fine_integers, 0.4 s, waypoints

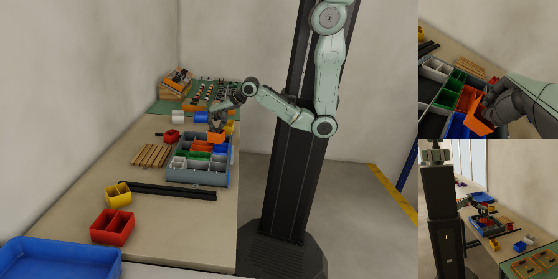R 118 -378 150, -2 -5 -100, -6 -100 5, 0, tips 20 48 148, 30 66 149, 8 65 149, -13 52 67. Base. Camera 1214 -26 653, -85 -30 -43, -35 94 4
11816,-37824,14979,30894,-892,-259,0,1963,4835,14805,3011,6564,14949,822,6540,14898,-1340,5151,6732,0,0,0

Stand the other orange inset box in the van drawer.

20405,-32843,13677,30613,3976,106,0,2063,6102,14339,2885,5891,14694,763,5895,14610,-1335,5068,6783,-4,0,-2
